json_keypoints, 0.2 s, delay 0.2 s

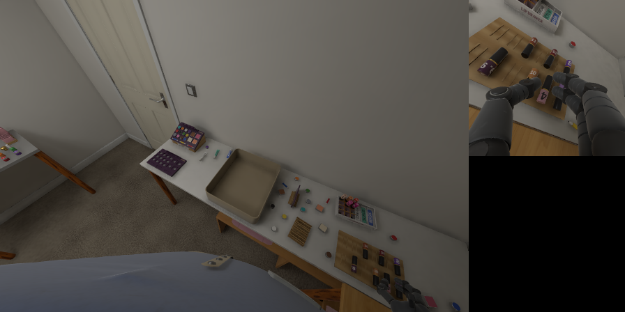R 366 -631 76, 74 -16 -66, 12 -93 36, 20, tips 0 -22 177, 15 20 178, -15 21 178. Base. Camera 125 14 967, 61 22 -76, 33 -95 -1
{"arm": {"points": [277.9, -610.9, 155.3, 363.9, -612.1, 69.3, 368.5, -649.0, 83.6], "thumb": [0.0, -21.8, 177.1], "index": [15.2, 20.3, 177.8], "middle": [-15.2, 20.8, 178.3]}, "base": [0.0, 0.0, 0.000]}

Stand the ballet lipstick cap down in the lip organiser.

{"arm": {"points": [261.3, -618.2, 141.4, 350.2, -617.0, 58.4, 352.0, -655.3, 69.3], "thumb": [0.0, -21.4, 177.2], "index": [15.2, 20.5, 177.9], "middle": [-15.2, 20.8, 178.4]}}
